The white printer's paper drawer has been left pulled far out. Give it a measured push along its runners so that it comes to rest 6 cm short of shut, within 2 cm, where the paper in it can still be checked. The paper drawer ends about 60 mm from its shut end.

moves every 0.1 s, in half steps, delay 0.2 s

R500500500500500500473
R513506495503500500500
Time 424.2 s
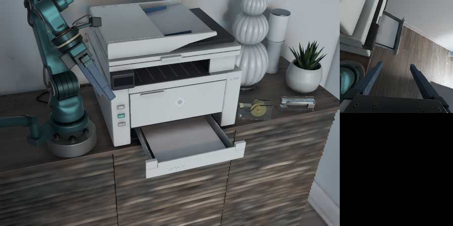C534 R467625452551585488541463417080

R532516486507498498460
R557530477516500498474
R578546467524504495462
R591558459531510496500
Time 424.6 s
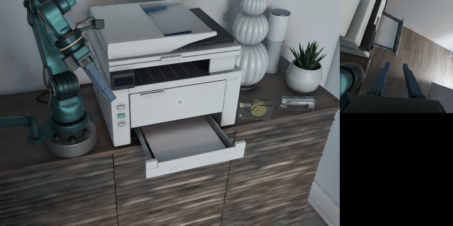C534 R470627451552585490542465416027

R595568458534514496500
R592576458535516500500
R589582461537518502500
R584588461537518505500
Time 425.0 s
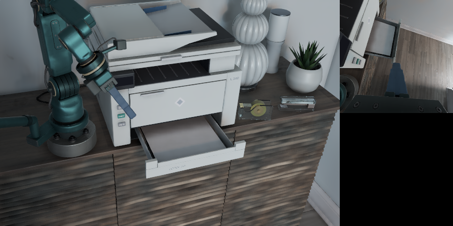C534 R485637444553585503537480409000

R580592465536516506500
R570600470533514509500
R562606476531512510500
R549608483529510510500
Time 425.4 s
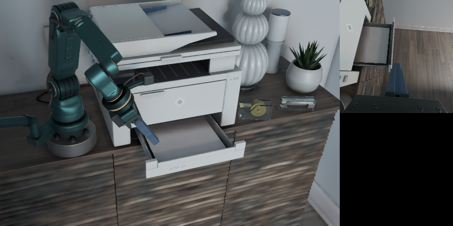C534 R499652438551584517528502404000

R536602490526508511500
R524588498520508511500
R511572502516508509500
R504550504510506507500
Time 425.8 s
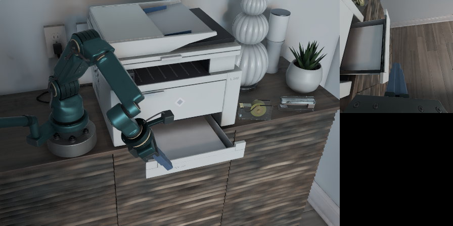C534 R507670435546584529522521405000

hold
hold
hold
R499500501
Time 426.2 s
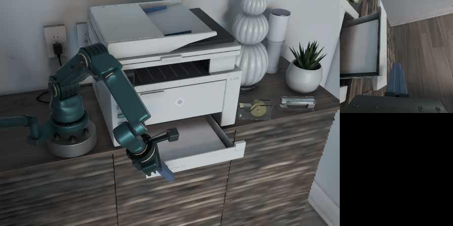C534 R508678435544584533519527406000

R495500514
R490500529500500503500
R486500541
R483500550
R479500560499498501500
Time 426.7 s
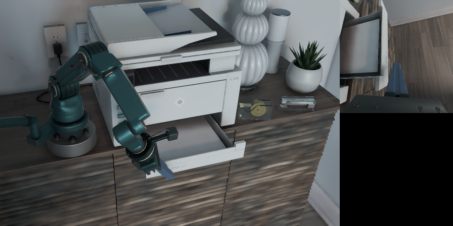C534 R507678438543584532518527405000

R475500570
R473500579500498503500
R473500579500500503500
R472498573500500503500
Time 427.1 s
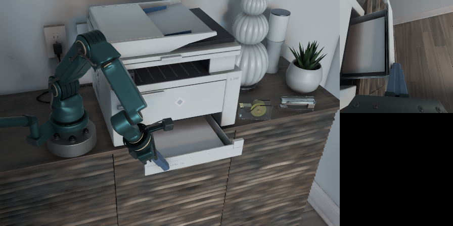C534 R504678447543585532518526405000

R477498566500500503500
R480498553
R486500541
R490500529
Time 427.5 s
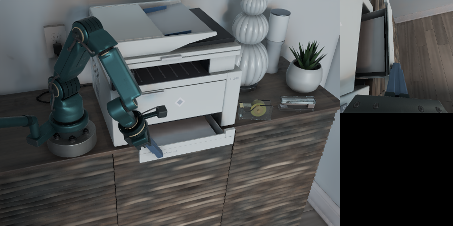C534 R500678460542585531518525405000

R492500520
R496500513
hold
hold
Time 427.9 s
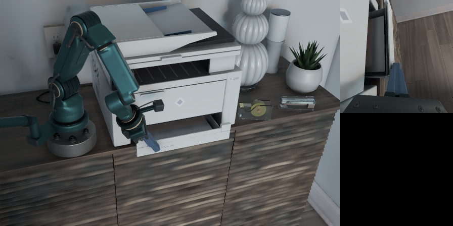C534 R498678465541586531518526405000

hold
R507490484
R513476466
R518456449
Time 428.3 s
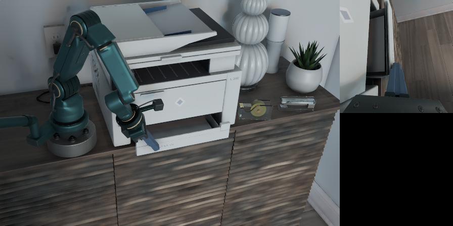C534 R498678466541586531518526405000

R521438440500500500540
R518424443
R515416449499500501540
R513414460499500501540
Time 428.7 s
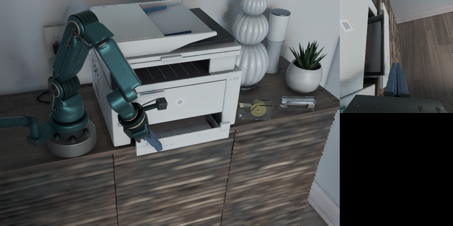C534 R500671459541585532518526405015

R510418469
R506432479
R505450486
R504470493
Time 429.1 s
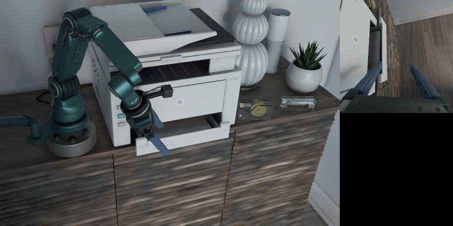C534 R503657451540586531518526405080

hold
hold
hold
hold
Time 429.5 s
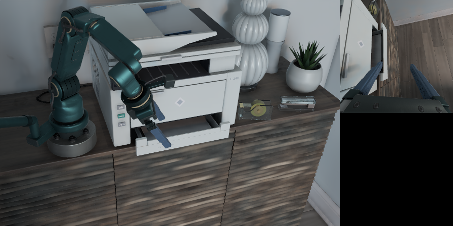C534 R503650450540586531518526405080

R500500500
hold
hold
hold
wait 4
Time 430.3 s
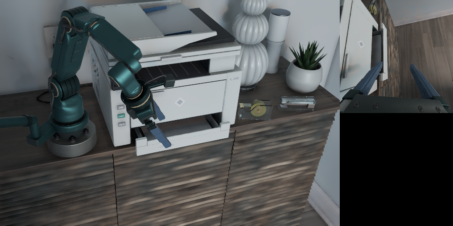C534 R503650450541586531518526405080

hold
hold
hold
hold
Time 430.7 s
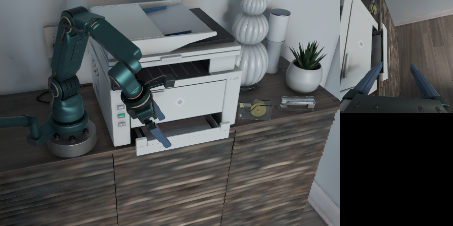C534 R503650450541586531518526405080

hold
hold
hold
hold
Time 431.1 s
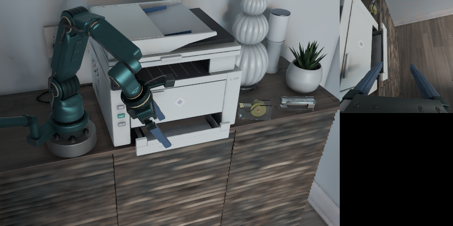C534 R503650450541586531518526405080

done
